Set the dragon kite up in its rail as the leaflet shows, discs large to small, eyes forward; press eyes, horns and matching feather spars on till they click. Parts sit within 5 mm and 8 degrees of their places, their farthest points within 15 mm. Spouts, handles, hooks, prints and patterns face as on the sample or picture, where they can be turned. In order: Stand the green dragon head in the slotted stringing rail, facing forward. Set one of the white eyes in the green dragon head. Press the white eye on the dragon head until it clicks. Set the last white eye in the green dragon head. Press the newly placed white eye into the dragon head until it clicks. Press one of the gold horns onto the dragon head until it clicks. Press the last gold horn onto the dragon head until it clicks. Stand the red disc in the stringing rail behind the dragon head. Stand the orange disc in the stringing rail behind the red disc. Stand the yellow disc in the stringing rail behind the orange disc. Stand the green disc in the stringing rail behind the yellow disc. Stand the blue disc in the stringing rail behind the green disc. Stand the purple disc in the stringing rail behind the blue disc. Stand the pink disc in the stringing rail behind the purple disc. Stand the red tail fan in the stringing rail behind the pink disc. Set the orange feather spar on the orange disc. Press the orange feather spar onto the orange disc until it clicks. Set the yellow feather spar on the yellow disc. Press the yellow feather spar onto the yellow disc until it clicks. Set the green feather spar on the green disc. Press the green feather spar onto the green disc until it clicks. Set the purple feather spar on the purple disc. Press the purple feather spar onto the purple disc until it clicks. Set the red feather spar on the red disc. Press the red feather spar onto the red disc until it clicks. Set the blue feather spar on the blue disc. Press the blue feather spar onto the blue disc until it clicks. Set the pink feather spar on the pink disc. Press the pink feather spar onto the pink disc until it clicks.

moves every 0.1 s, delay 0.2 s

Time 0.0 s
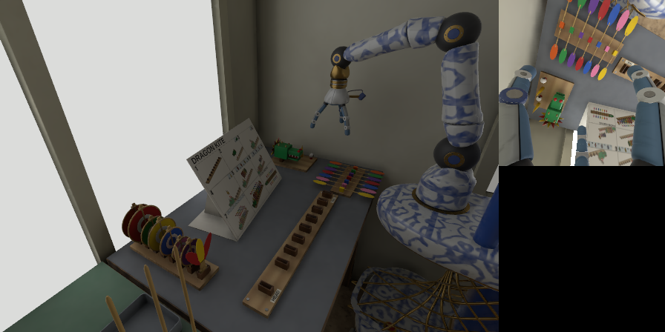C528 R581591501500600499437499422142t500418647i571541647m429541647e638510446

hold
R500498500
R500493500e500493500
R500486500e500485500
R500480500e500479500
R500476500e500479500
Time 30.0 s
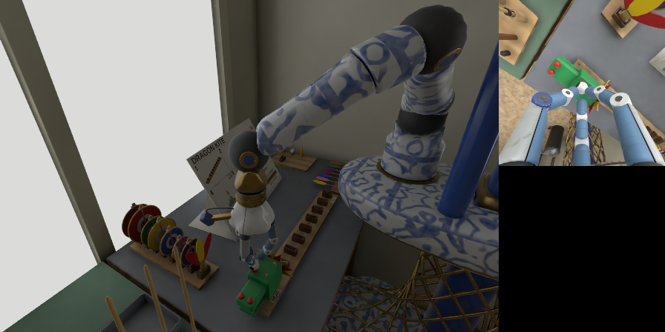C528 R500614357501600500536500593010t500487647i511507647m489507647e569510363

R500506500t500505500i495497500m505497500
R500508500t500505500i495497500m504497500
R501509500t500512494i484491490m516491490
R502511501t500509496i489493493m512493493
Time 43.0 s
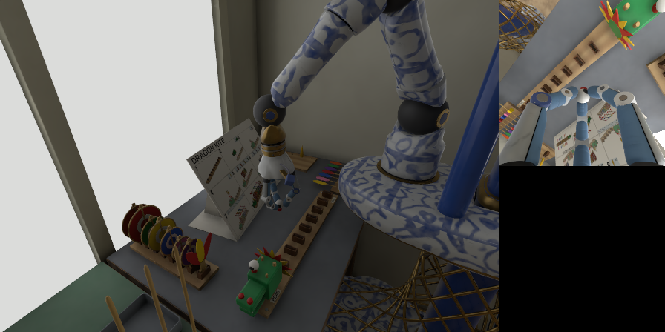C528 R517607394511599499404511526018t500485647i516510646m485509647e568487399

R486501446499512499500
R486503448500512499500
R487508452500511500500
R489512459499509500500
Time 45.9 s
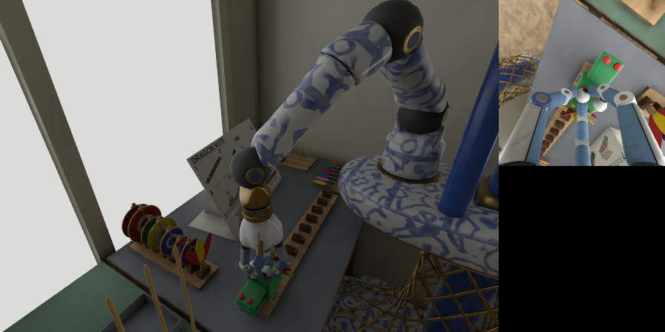C528 R507621353512599498416511554020t500483647i517510647m485509647e560506375

Rt500496500i503502500m497502500
Rt500496500i501501500m498501500
Ri499500500
Rt500499499i498499500
R500499500i499499500
R500494500
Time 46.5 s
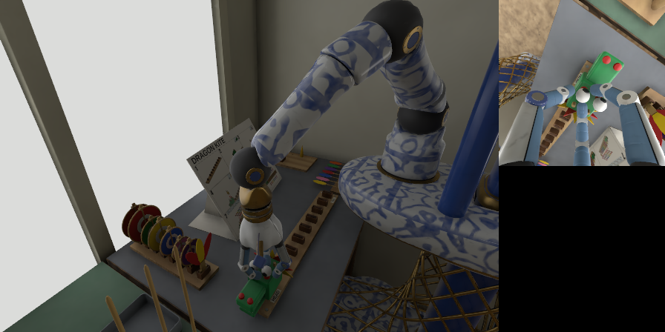C528 R507621353512599498416511554027t500478647i519512647m482511647e560506375

R500489500500500501500t500503500i497498500m503498500
R501487500501500504500t500505500i495497500m505497500
R501488500501500507500t500505500m505497500
R501490499501500508500t500505500i495497500m505497500
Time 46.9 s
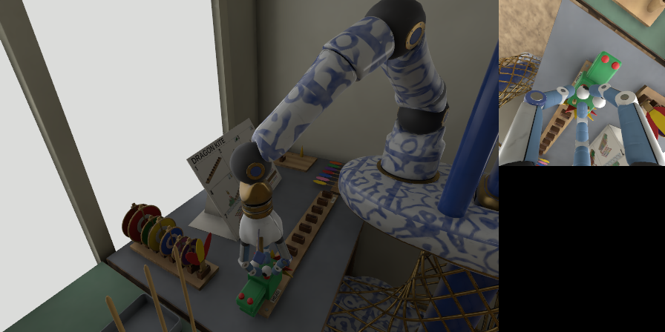C528 R507618353510599498416510554024t500480647i518510647m483510647e561505376

R500492499501500507500t500505500i495497500m505497500
R500496500501500504500t500505500i495497500m505497500
Rt500505500i495497499m505496499
R500503500t500505500i495497499m505496499
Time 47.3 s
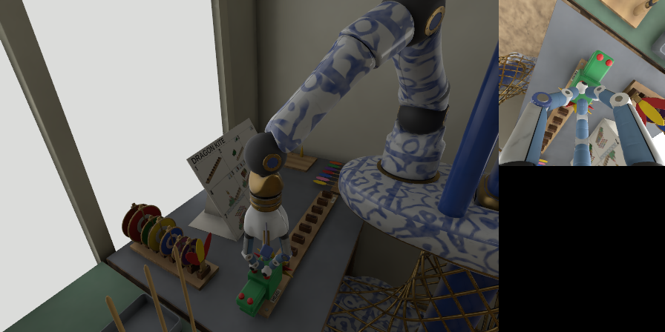C528 R507614353500600499416500554011t500486647i512507647m489507647e566500375

R500506500t500505500i495497500m505497500
R500508501t500505500m504498500
R500509501t500505497i494496496m507496496
R500511502t500505497i494496496m507496496
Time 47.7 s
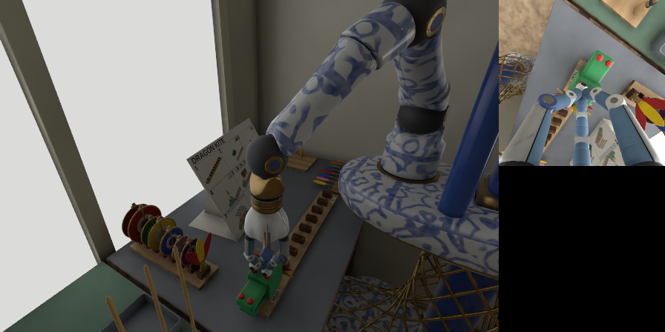C528 R507616353500600500416500554001t500491647i507504647m493504648e567500375

R501514502t500508496i490495494m510494494
R501518502i490495495
R501522503501500499500
hold
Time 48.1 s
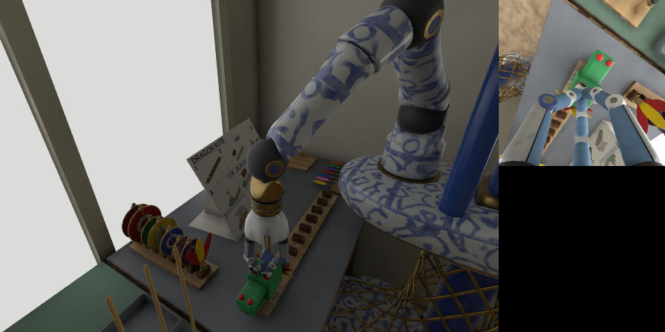C528 R507617353499600499416500554001t500491647i508504647m493504647e565501374

R498501499500500500500
hold
R498503499
hold
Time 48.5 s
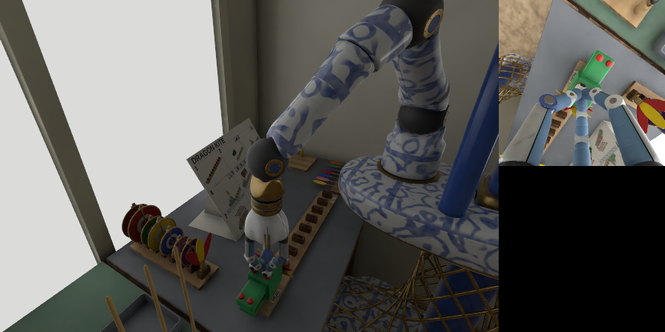C528 R506617353499600498416500554000t500492647i506503647m493503647e566501375

hold
R499503500
R499502500
R500501500
R500500500
Rm510495495
R501498500501500499500t500502498i497498497m504498496
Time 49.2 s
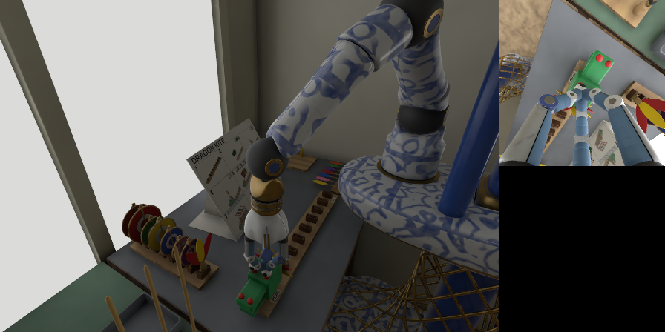C528 R507617353499600499416500554000t500493647i506504647m493503647e566501375

R501495499t500492499i507504499m494504498
R501493499501500499500t500485500i513507500m487508500
R501491500t500486500i513507500m487508500
R501490500i509505501
R500490500m496502500
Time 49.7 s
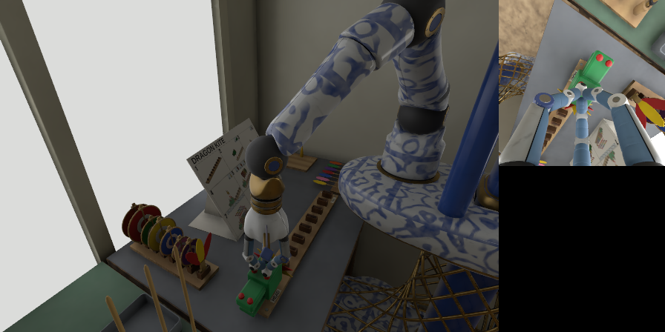C528 R507615353500600500416500554010t500486646i511506646m489506646e566500375

hold
Ri501501500
hold
hold
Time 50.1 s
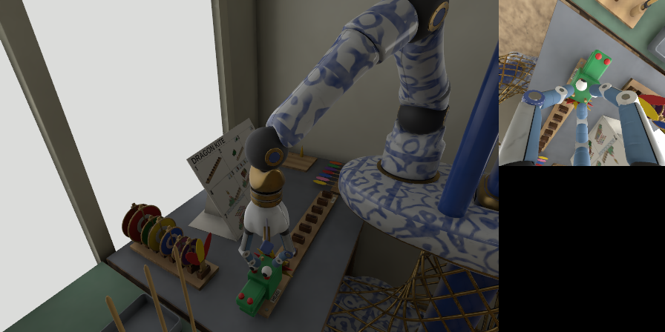C528 R507611353500600500416500554029t500477646i519511647m481511646e568499376

R502497507t500503499i496498498m504498498
R505495515t500513494i483490491m517490491
R508495528t500504499i494496498m506497498
R511497540t500514493i483490490m517490490
